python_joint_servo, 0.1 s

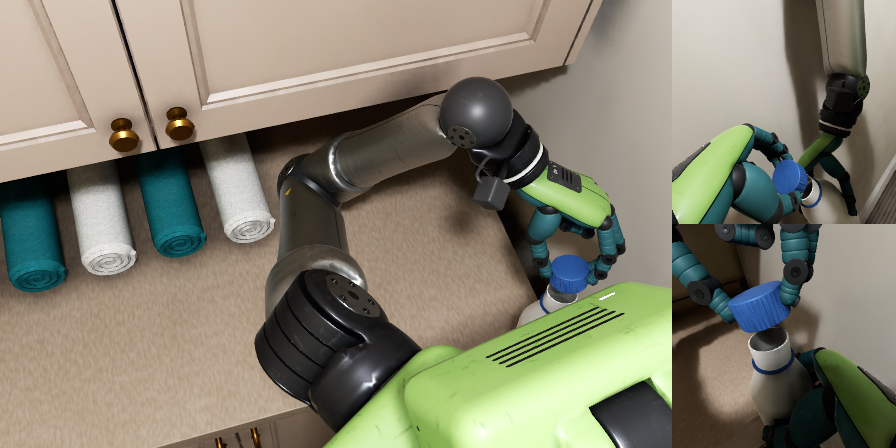R joints 149 -12 -144 141 164 32 52, 297 81 1039, -31 55 -78, 95 24 -20, 63, tips 15 12 125, 21 89 125, 4 90 125, -13 87 122, -27 86 109. L joints 42 39 -9 140 94 -92 27, 328 106 1170, -14 -36 -92, -58 78 -22, 33, tips 15 -23 124, 24 -70 125, 7 -70 125, -10 -42 56, -22 -42 51. Camera -136 51 1894, 37 34 -86, 71 -71 3
right.servo_j([2.596, -0.201, -2.514, 2.457, 2.858, 0.553, 0.911])
right.gripper.move(0.063)
right.move_thumb(0.015, 0.012, 0.125)
right.move_index(0.021, 0.089, 0.125)
right.move_middle(0.004, 0.090, 0.125)
right.move_ring(-0.013, 0.087, 0.122)
right.move_little(-0.027, 0.086, 0.109)
left.servo_j([0.729, 0.685, -0.152, 2.438, 1.635, -1.611, 0.467])
left.gripper.move(0.033)
left.move_thumb(0.015, -0.023, 0.124)
left.move_index(0.024, -0.070, 0.125)
left.move_middle(0.007, -0.070, 0.125)
left.move_ring(-0.010, -0.042, 0.056)
left.move_little(-0.022, -0.042, 0.051)

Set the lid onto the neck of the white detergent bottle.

right.servo_j([2.598, -0.199, -2.514, 2.458, 2.858, 0.550, 0.912])
right.gripper.move(0.048)
right.move_thumb(0.018, 0.055, 0.111)
right.move_index(0.020, 0.063, 0.123)
right.move_middle(0.004, 0.076, 0.124)
right.move_ring(-0.012, 0.081, 0.122)
left.servo_j([0.718, 0.695, -0.141, 2.450, 1.654, -1.615, 0.475])
left.gripper.move(0.018)
left.move_thumb(0.019, -0.064, 0.107)
left.move_index(0.021, -0.048, 0.118)
left.move_middle(0.006, -0.049, 0.116)
left.move_ring(-0.010, -0.043, 0.056)
left.move_little(-0.022, -0.041, 0.051)
